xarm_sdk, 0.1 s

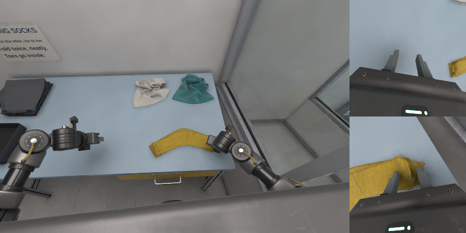R 458 -262 818, 37 -11 -92, -44 -90 -7, 44. L 497 334 920, 42 -9 -90, -3 -100 9, 44. Base. Head -6 56. Camera 121 -7 1624, 55 -6 -83, -10 -99 0
right.set_servo_cartesian([458.0, -262.0, 818.2, -175.8, -22.2, -27.6])
right.set_gripper_position(336)
left.set_servo_cartesian([496.6, 334.3, 919.9, 174.6, -25.0, 0.7])
left.set_gripper_position(338)
base.move(0.0, 0.0, 0.0)
head.move(-5.9, 56.1)

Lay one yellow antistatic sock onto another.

right.set_servo_cartesian([459.4, -260.1, 817.1, -176.0, -21.7, -27.5])
right.set_gripper_position(220)
left.set_servo_cartesian([496.5, 334.2, 920.0, 174.6, -25.0, 0.7])
base.move(-0.1, 0.0, 0.0)
